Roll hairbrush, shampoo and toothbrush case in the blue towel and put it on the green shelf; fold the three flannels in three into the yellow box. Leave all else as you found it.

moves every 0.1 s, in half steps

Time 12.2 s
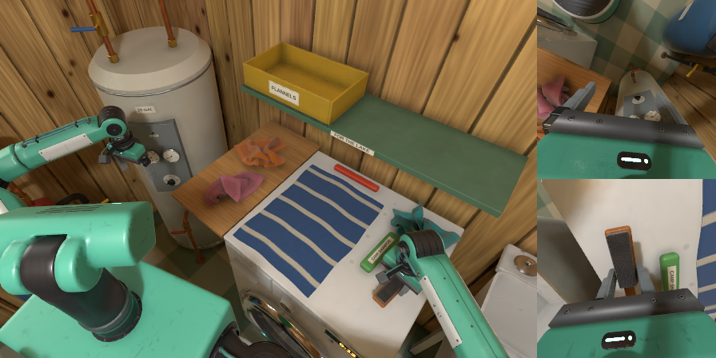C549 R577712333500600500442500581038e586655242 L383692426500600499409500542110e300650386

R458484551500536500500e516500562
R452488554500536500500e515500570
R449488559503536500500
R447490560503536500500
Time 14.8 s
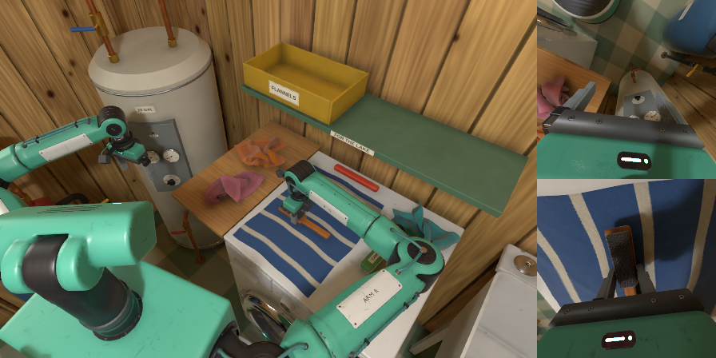C549 R518722398500600500566499575038e573663324 L383692426500600499409500542110e300650385

R504498495
hold
hold
hold
R501500498
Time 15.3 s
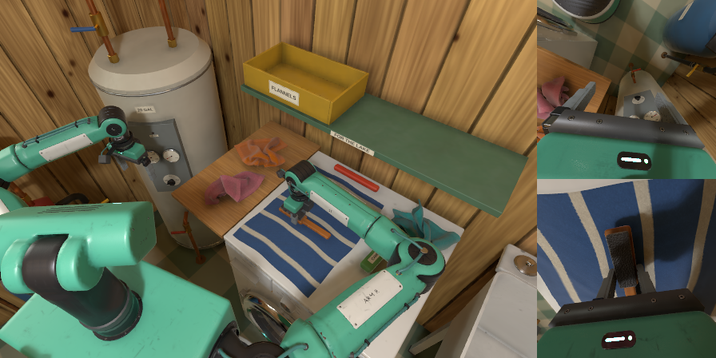C549 R518722398500600501566499575038e573663324 L383692426500600499409500542110e300650385

R501504498
R500506497
R500506497
R500506497
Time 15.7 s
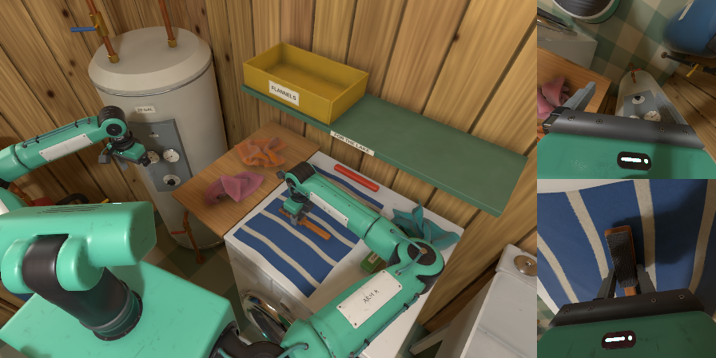C549 R518724398500600500566499575038e573663324 L383692426500600499409500542110e300650385

R501506498499500502500
R501506498
R500506497
R500506497
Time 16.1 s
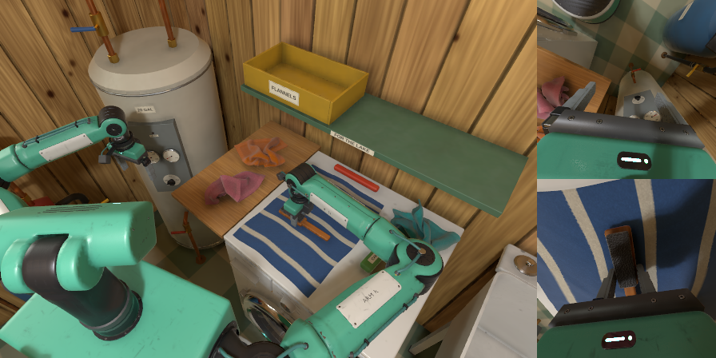C549 R518725398500600500566500575038e573664324 L383692426500600499409500542110e300650385

R501506498
R501504498
R500498497
hold
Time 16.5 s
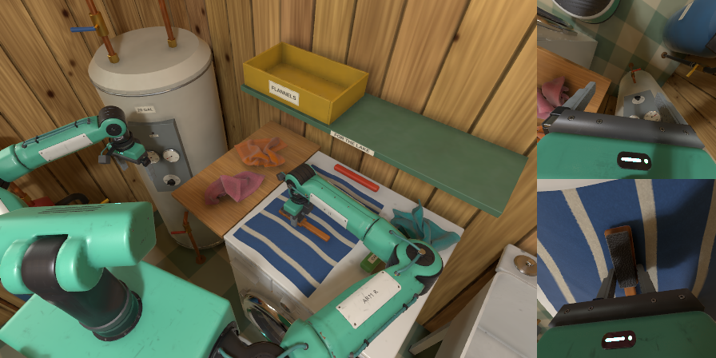C549 R518726398500600500566500575038e573665324 L383692426500600499409500542110e300650385

R501498498
hold
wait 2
R500498497500500500519
hold
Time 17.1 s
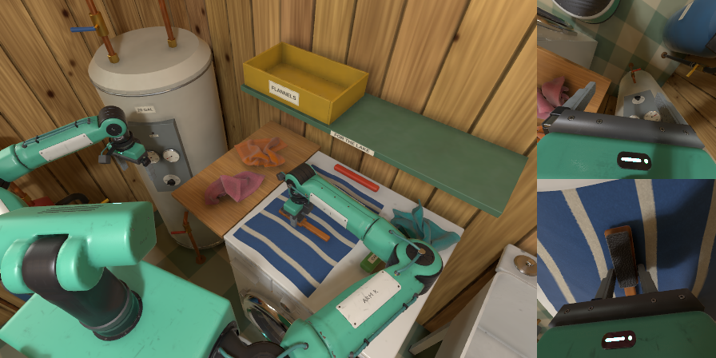C549 R518726398500600500566500575052e573665324 L383692426500600499409500542110e300650385

hold
hold
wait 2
R503474497
R505450497
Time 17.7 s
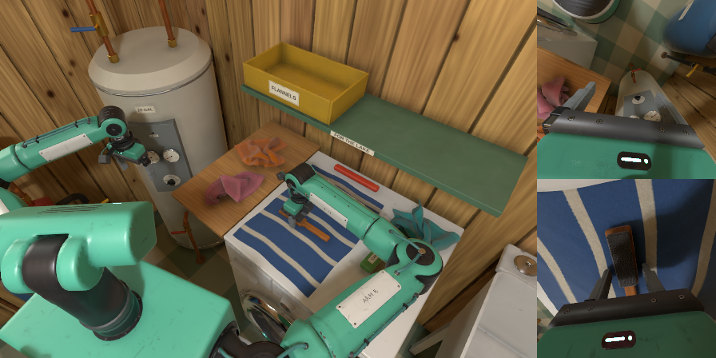C549 R518724398500600500566500575057e573664324 L383692426500600499409500542110e300650385

R509442495503492500500
R516448490501482498500
R530462483500474500500
R540476476499468502505
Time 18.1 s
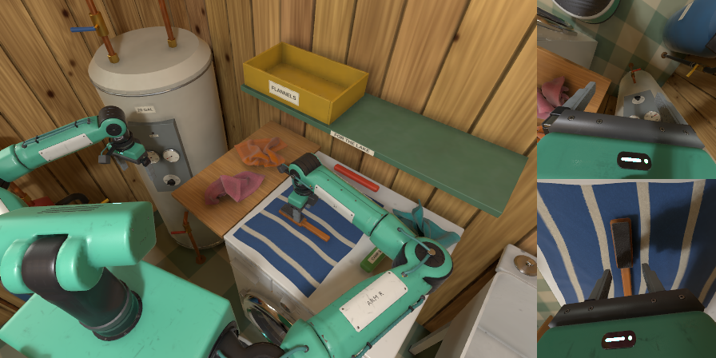C549 R522713396500600501556499583057e575659321 L383692426500600499409500542110e300650385

R551482470500466500500
R558484465500464500500
R563488462500464500500
R564490460500466500504
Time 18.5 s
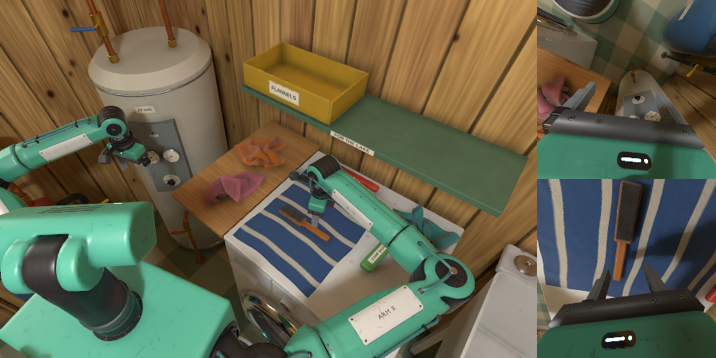C549 R534710389500600501532499595062e581657309 L383692426500600499409500542110e300650385

R563494462500466500500
R559496466500466500500
R554498469498466499500
R550500471498466499500
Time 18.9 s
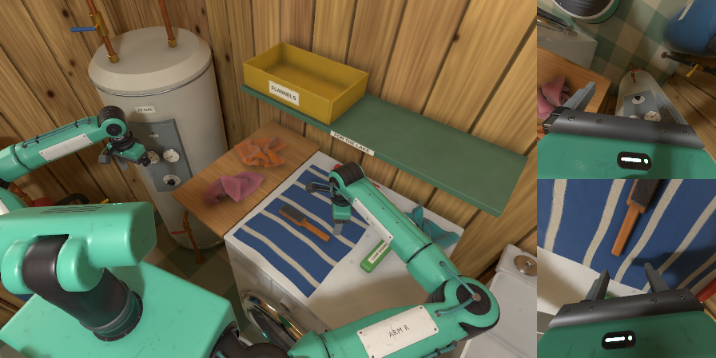C549 R547709382500600501507499600066e586657298 L383692426500600499409500542110e300650385

R549500473500466500500
R550498474500466500500
R550500477500466500500e507490470
R550500477500466500500e507492467
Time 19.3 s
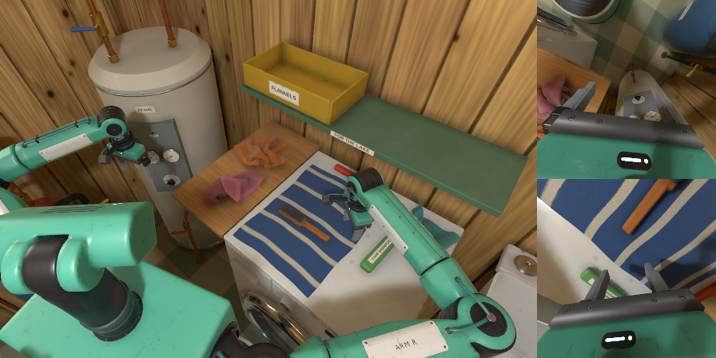C549 R558709377500600501480499598066e588656289 L383692426500600499409500542110e300650385

R549500476500466500500
R549502476498466499504
R550502477498464499500
R553502477500464500500
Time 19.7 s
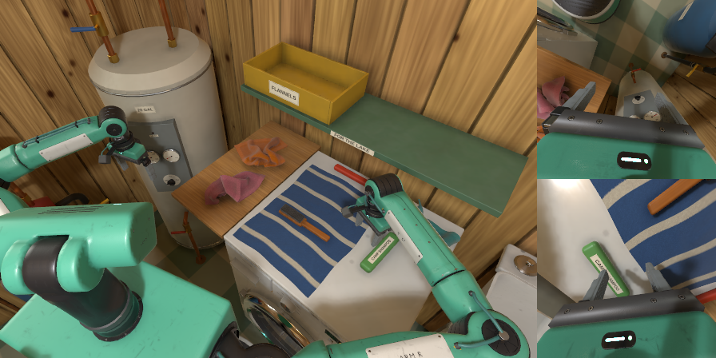C549 R569710372500600500455500589070e589656282 L383692426500600499409500542110e300650385

R555504475500466500500
R555506475500468500500
R542514480500476500500
R526522488500486500500
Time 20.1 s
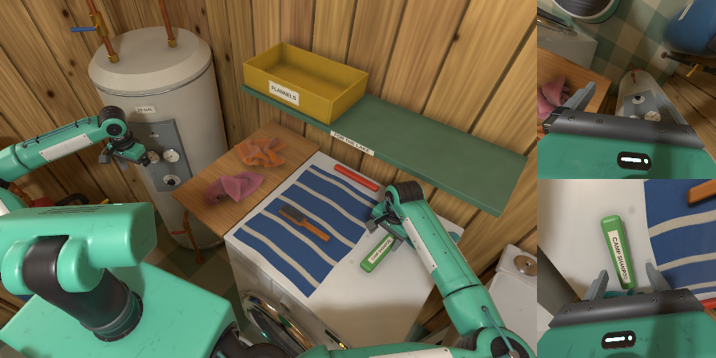C549 R580712367500600500436499577070e590657275 L383692426500600499409500542110e300650386

R514516493500494500500
hold
hold
hold
hold
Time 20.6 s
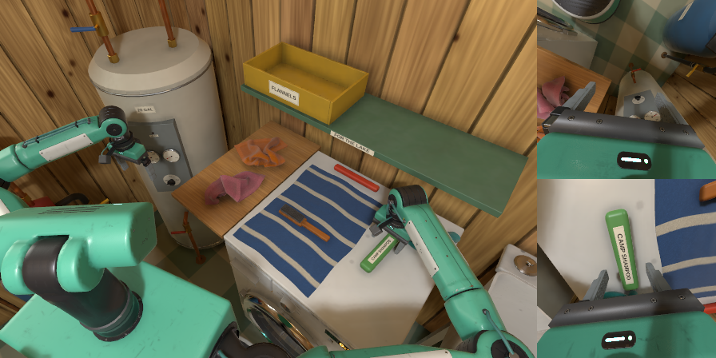C549 R582714367500600500434499575070e590658275 L383692426500600499409500542110e300650386

hold
R496498499
hold
hold
hold
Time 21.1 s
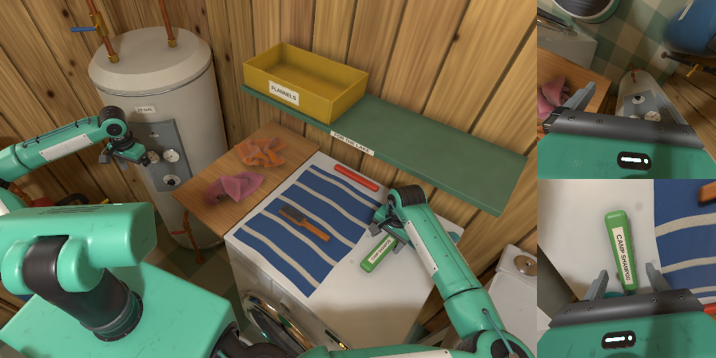C549 R582714367500600500434500575070e590658275 L383692426500600499409500542110e300650386

R501510498500498500497
R501520498
R504530498501498498497
R504534498
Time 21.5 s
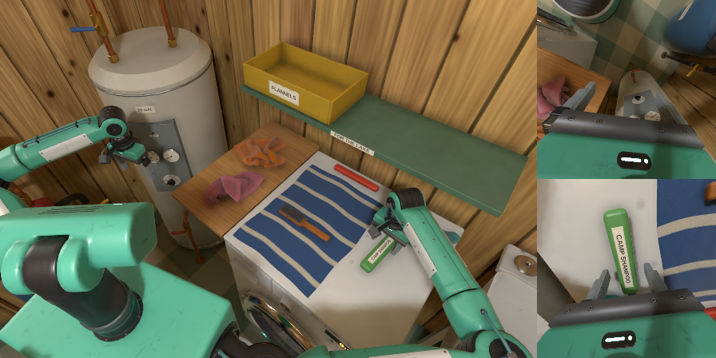C549 R582718367500600501433500574063e590659275 L383692426500600499409500542110e300650386

R504528498498500499497
R501516498
R500508497
R500502497
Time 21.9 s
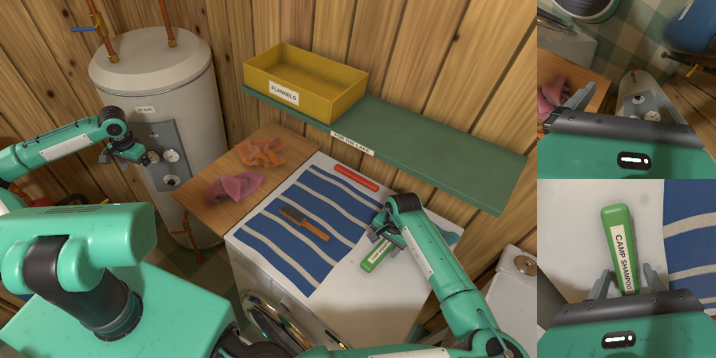C549 R583723367500600500433501574060e590661275 L383692426500600499409500542110e300650386

hold
hold
R500498497500498500497
hold
R498498499500500500497
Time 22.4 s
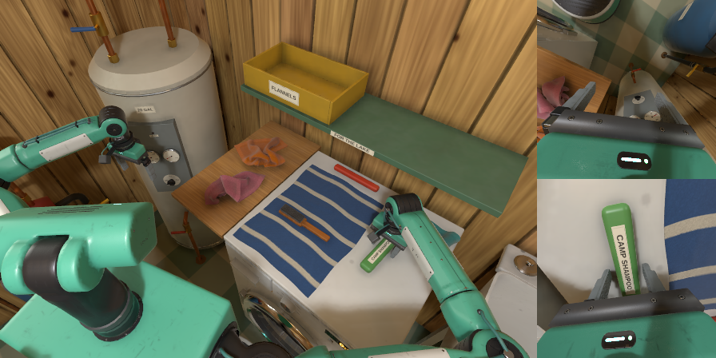C549 R583723367500600500432501573057e590661275 L383692426500600499409500542110e300650386

hold
R500498500500500500497
hold
R500498497501500498497
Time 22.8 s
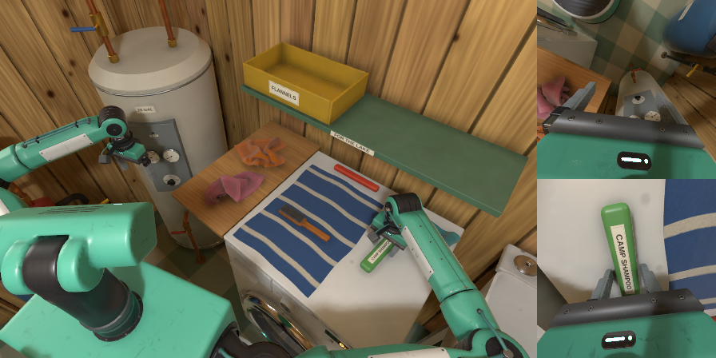C549 R583723367500600500432501574051e590661275 L383692426500600499409500542110e300650386

hold
R500498497500500500497
hold
R498498499502500501497
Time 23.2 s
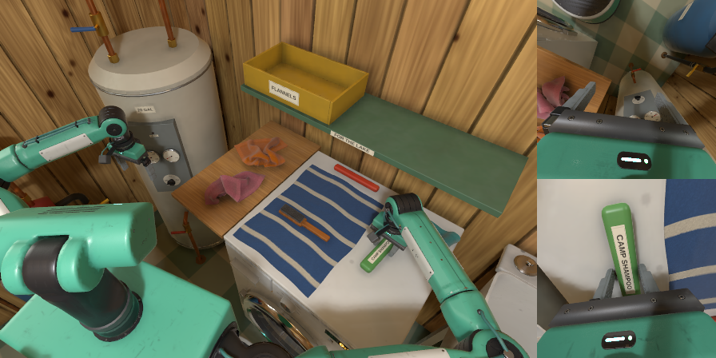C549 R583723367501600500432501574045e590661275 L383692426500600499409500542110e300650386

hold
R500498497500500500497
hold
R500500500500500500497
hold
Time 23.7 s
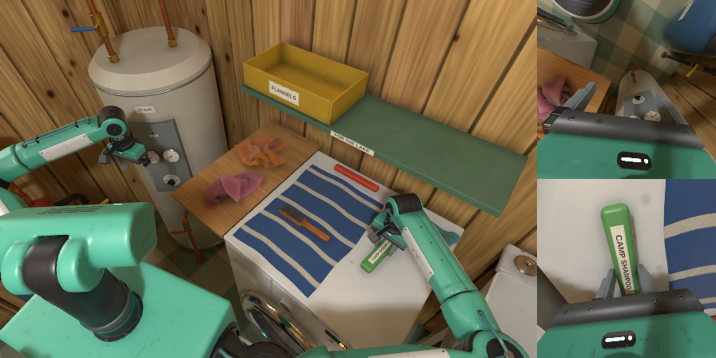C549 R583723367500600500432500574040e590661275 L383692426500600499409500542110e300650386

hold
hold
R489478491500506500500
R477458486500512500500
R465452486500520500500e501482496
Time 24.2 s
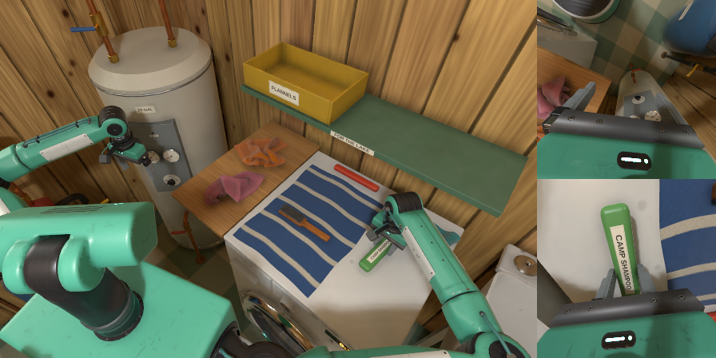C549 R581719366500600500436500577040e590660274 L383692426500600499409500542110e300650386

R454458490500528500500e500486503
R450470495500532500500e499492510
R449482502500532500500e500492516
R448486506500532500500e499494523
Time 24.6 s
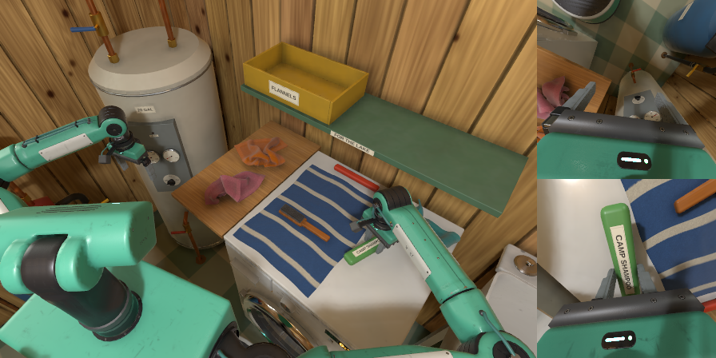C549 R570713365500600500455500589040e590657275 L383692426500600499409500542110e300650385

R445488509500534500500
R443488512500534500500
R443490515500534500500
R443494515500534500500
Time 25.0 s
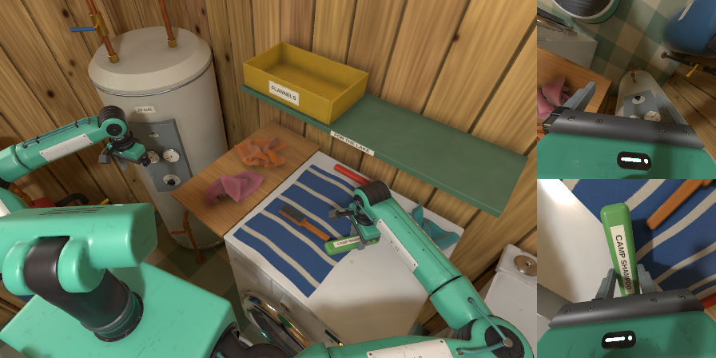C549 R558711368501600500479500598040e589657281 L383692426500600499409500542110e300651386

R446496515502534501500
R447496513502532501500
R447496513500532500500
R447498513500534500500
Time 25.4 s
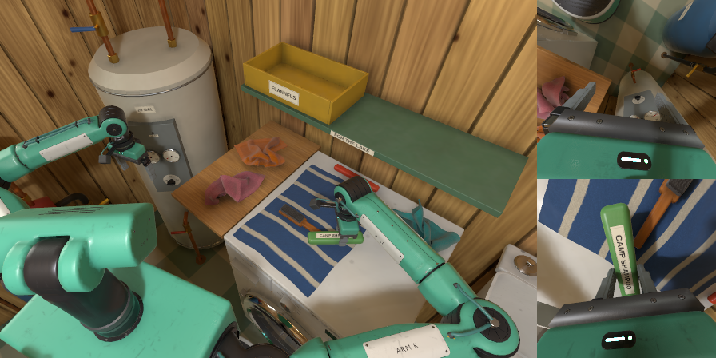C549 R548710371500600500501500600040e588657289 L383692426500600499409500542110e300651386

R447498513500534500500
R446498512502534501500
R446500512502534501500
R447502513500532500500
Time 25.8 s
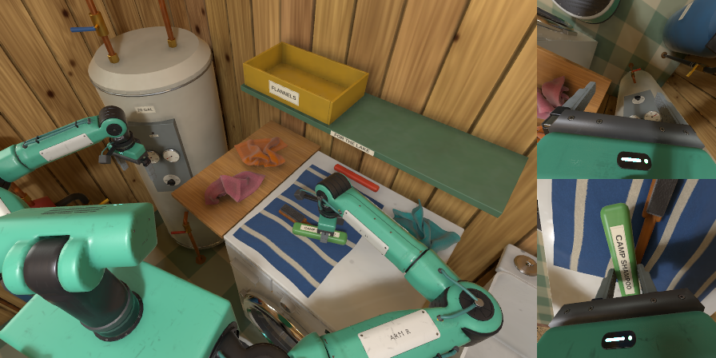C549 R535711374500600500530500595040e586658298 L383692426500600499409500542110e300651386

R449502515500532500500e483498548
R452504517500534500500
R456506518502534501500
R462516521502532501500
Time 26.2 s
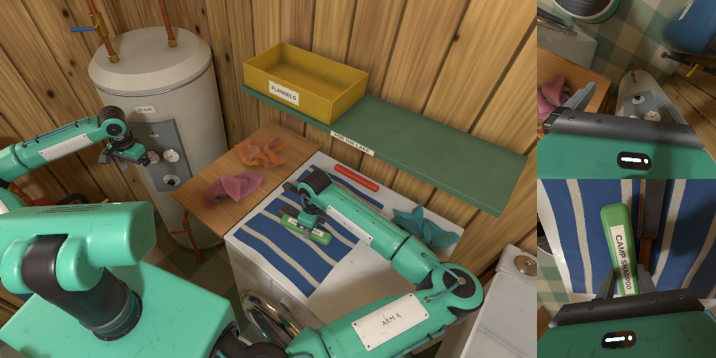C549 R524712379500600500553500585040e582658307 L383692426500600499409500542110e300650385

R468524523500528500500
R480532517500520500500
R490530509503510500500
R496518502503504500500
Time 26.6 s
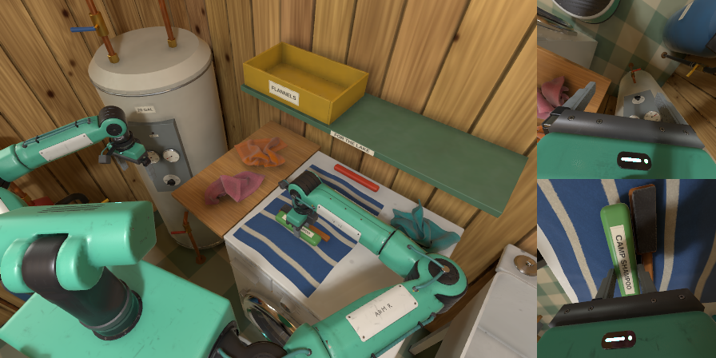C549 R519719383500600500566500575040e579662313 L383692426500600499409500542110e300650385

hold
hold
hold
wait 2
R503496497
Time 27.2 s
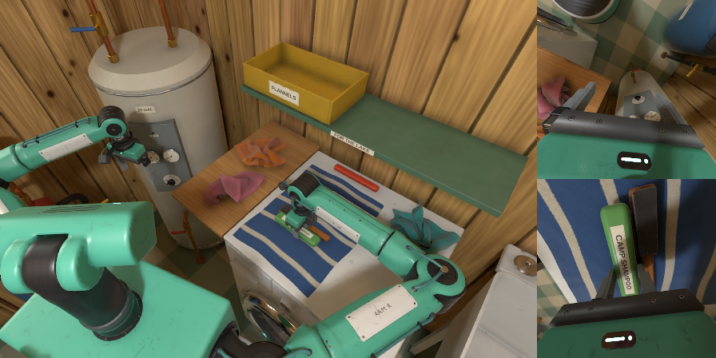C549 R519720383500600500566500575040e579662313 L383692426500600499409500542110e300650385

hold
R501498498
R501498498
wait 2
R500500497
R500504497
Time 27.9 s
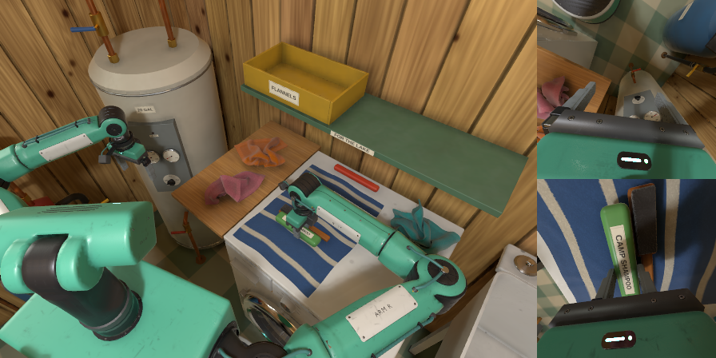C549 R519720383500600500566500575040e579662313 L383692426500600499409500542110e300650385

R501506498
R501506498
R501506498
R501506498500500500500
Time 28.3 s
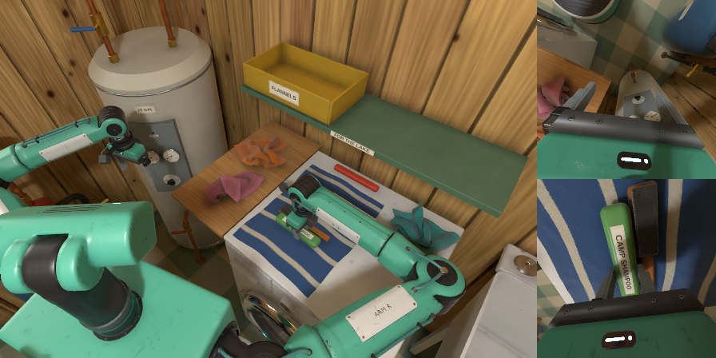C549 R519721383500600500566500575040e579663313 L383692426500600499409500542110e300650385

R501504498
R500504497
R500498497
hold
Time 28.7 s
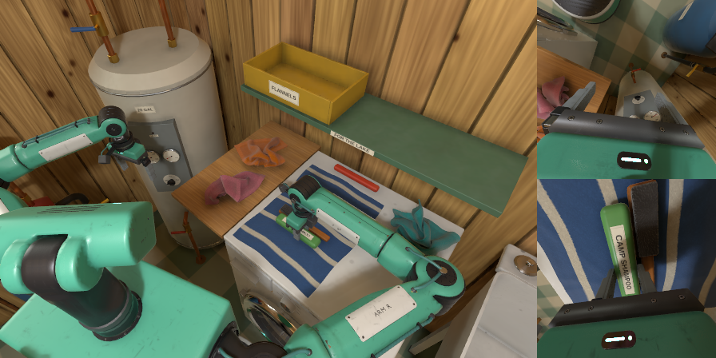C549 R519722383500600500566500575040e579664313 L383692426500600499409500542110e300650385

hold
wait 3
R500498497500500500510
hold
hold
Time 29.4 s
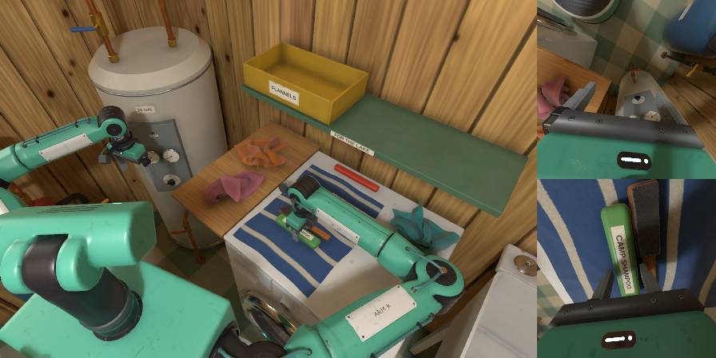C549 R519722383500600500566500575050e579664313 L383692426500600499409500542110e300650385

hold
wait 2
R501478498
R503458500
R511456509507500495500
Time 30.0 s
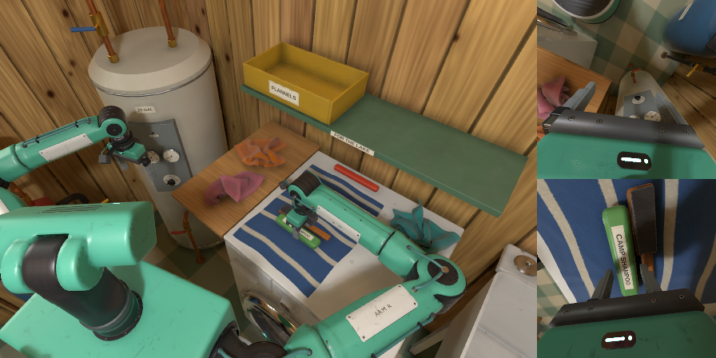C549 R519718383500600500566500575050e579662313 L383692426500600499409500542110e300650385

R523466519515500489500
R542478537518500484500
R557490553521500481500
R564496558522500479500
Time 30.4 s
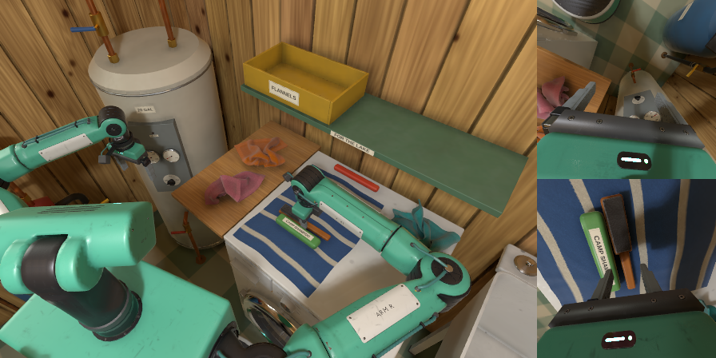C549 R528713391511599513565483574050e580659313 L383692426500600499409500542110e300650385

R564498561521500481500
R562502560518500484500
R562508560517500486504
R561514558517498486500
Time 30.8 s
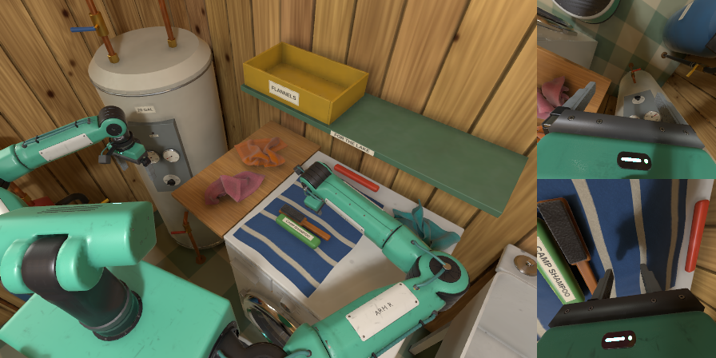C549 R542714405523594526562465570054e579659313 L383692426500600499409500542110e300650385

R559516557517498486500e494506511
R558516559516500487500e492502516
R558514559516500487500e490510518
R557512560512500489500e488514521
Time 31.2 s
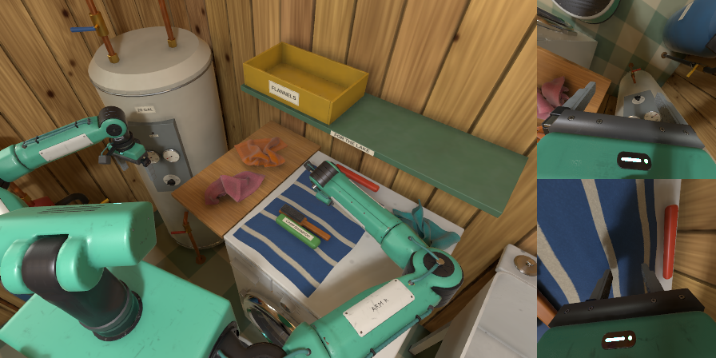C549 R554718419532587537558451565054e578660316 L383692426500600499409500542110e300650385

R557506560508500494500
R557502560
R552502556
R539500543
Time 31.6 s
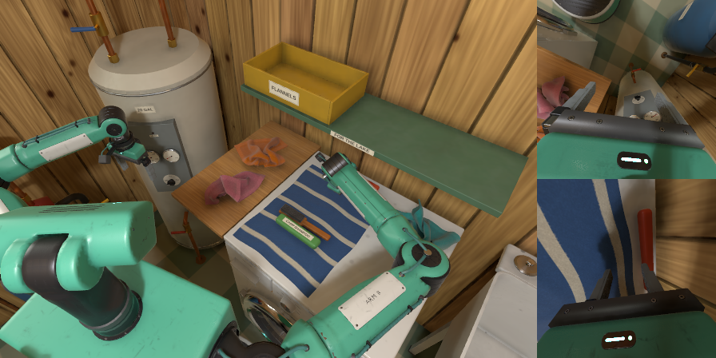C549 R565719431535585539556448564054e574662322 L383692426500600499409500542110e300650385

R527498527
R513498513
hold
hold
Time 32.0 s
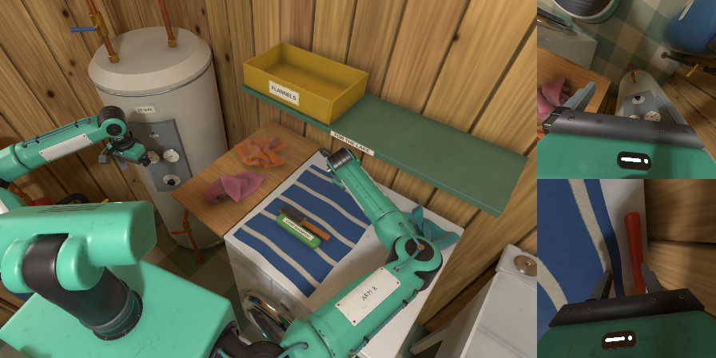C549 R570719436535585540556447564054e572662325 L383692426500600499409500542110e300650385

hold
hold
R504498501497500503500
R509498508493500505497
R513500513489498507500
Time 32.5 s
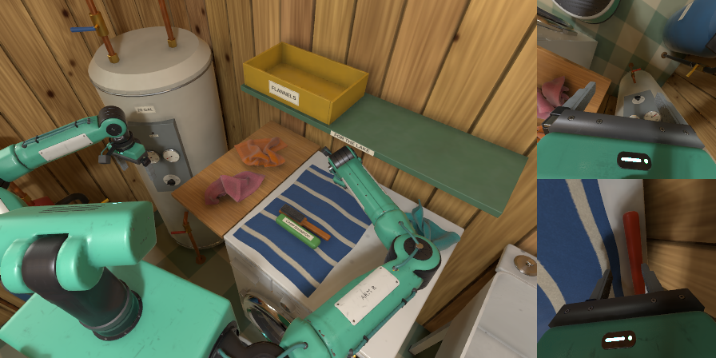C549 R571719437534586538557449564054e571662326 L383692426500600499409500542110e300650385

R513500516487498510500
R514500514485500511500
R513500513487500513497
R509502510487500513500
